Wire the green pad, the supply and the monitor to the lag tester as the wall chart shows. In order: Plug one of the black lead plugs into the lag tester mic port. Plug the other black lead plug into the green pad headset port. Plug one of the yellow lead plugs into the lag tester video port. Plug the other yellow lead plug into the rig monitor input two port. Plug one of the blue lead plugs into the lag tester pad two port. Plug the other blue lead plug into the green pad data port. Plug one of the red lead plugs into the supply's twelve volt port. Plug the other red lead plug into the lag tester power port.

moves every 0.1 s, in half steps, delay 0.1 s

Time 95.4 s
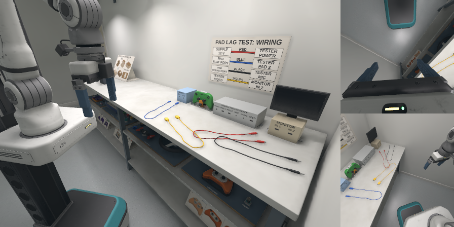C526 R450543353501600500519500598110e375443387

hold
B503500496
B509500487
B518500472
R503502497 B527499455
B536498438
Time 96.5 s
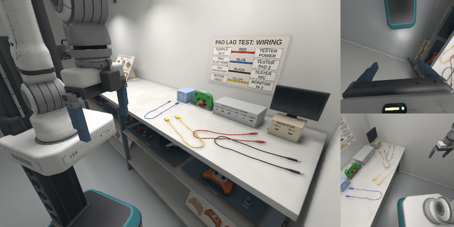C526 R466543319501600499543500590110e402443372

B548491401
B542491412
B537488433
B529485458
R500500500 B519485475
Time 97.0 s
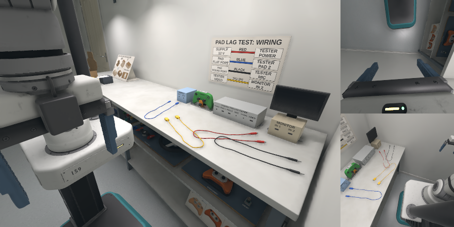C526 R464543286500600500567500575110e417443356

B509483494
R500498503 B503481512
B505482523
B511482537
R504502498 B518483557
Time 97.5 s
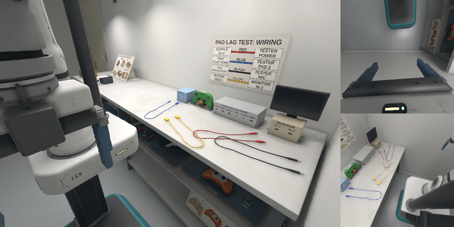C526 R466543283501600499568500573110e421443352

R504502498 B524484580
R503500503 B529486599
B532488615
R502500501500498500500 B536490627
B537492635
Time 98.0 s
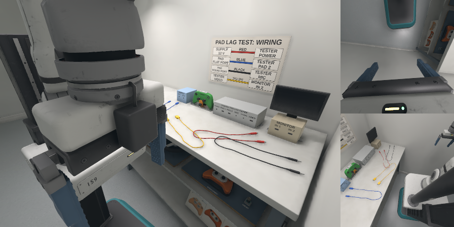C526 R493543286501600499554500584110e436443346

R502500501 B538494639
B536496639
B534499635
B529501628
B526504610
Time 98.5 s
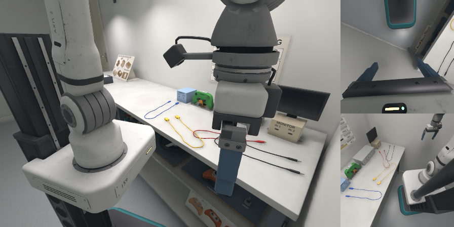C526 R527543302501600500527500596110e455443343

B521507586
B514507563
R494498495 B508509538
R498500499500502500500
R500500500
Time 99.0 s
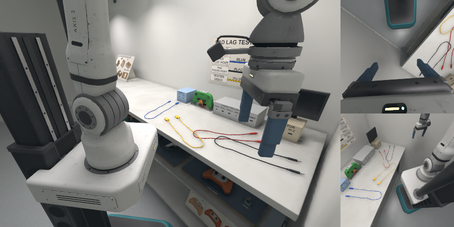C526 R542543315501600500512500599110e463443344

R495498496
hold
hold
hold
hold
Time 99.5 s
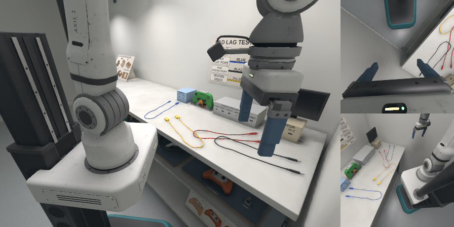C526 R541543315501600500512500599110e463443344

B500500500
R500504500
R500514500e500514500
R500526500e500528500
R500538500e500540500
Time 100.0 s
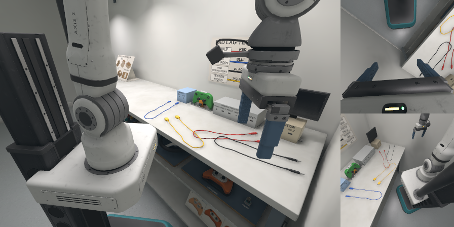C526 R541546315501600500512500599110e463445344

R500548500e503542500
R500554500e504544498
R500548500e503544500
R500542500e500544500
R500540500e499544502
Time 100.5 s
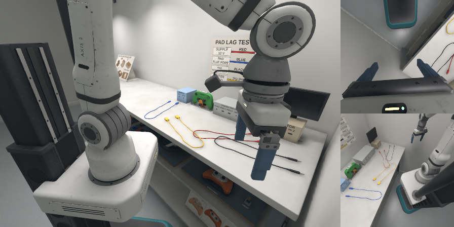C526 R541559315501600500512500599110e464457344

R500544500e500544500
R500544500e500544500
R500542500e500544500
R500542500e499544502
R500544500e500544500
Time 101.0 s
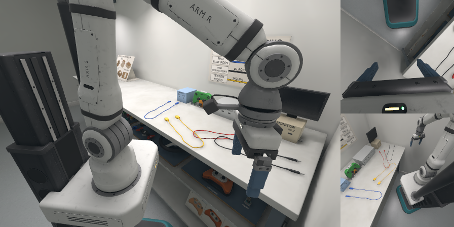C526 R541570315501600500512500599110e464468344

R500542500e500544500
R500540500e499544502
R500534500e496544502
R500524500e493534502
hold
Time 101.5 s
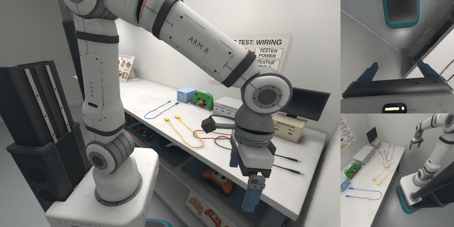C526 R541580315501600500512500599110e463479344

hold
hold
hold
hold
R515502510500498500460
R536506526498498499460
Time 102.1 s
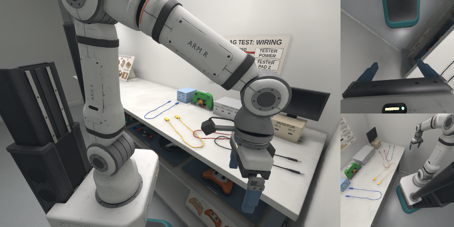C526 R541580315501600500512500599110e464479344

R567510544496498499460
R588514557493500499460
R603516567491504495460
R606518570489510491460
R606516570489516488460
